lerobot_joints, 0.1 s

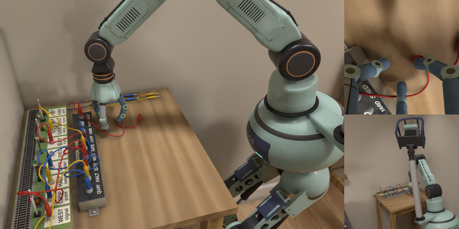R joints 14 33 91 4 46 -146, 505 -130 22, 0 0 -100, -64 77 0, 45, tips 0 -31 147, 26 15 146, -26 15 146. Torso joints 193. Base. Camera 557 744 612, -24 -80 -55, -96 29 0
{"j1.pos": 14.0, "j2.pos": 32.7, "j3.pos": 91.1, "j4.pos": 3.8, "j5.pos": 45.9, "j6.pos": -146.2, "grip.pos": 32, "thumb_x.pos": 0.0, "thumb_y.pos": -30.5, "thumb_z.pos": 146.5, "index_x.pos": 26.3, "index_y.pos": 15.3, "index_z.pos": 146.4, "middle_x.pos": -26.3, "middle_y.pos": 15.3, "middle_z.pos": 146.4, "t1.pos": 193.4, "forward.pos": 0.0, "left.pos": 0.0, "turn_left.pos": 0.0}

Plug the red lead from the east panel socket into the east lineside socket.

{"j1.pos": 14.0, "j2.pos": 32.3, "j3.pos": 91.1, "j4.pos": 3.8, "j5.pos": 46.3, "j6.pos": -146.1, "grip.pos": 32, "thumb_x.pos": 0.0, "thumb_y.pos": -31.3, "thumb_z.pos": 146.8, "index_x.pos": 27.0, "index_y.pos": 15.6, "index_z.pos": 146.4, "middle_x.pos": -26.2, "middle_y.pos": 15.1, "middle_z.pos": 146.3, "t1.pos": 193.4, "forward.pos": -0.1, "left.pos": 0.0, "turn_left.pos": 0.0}
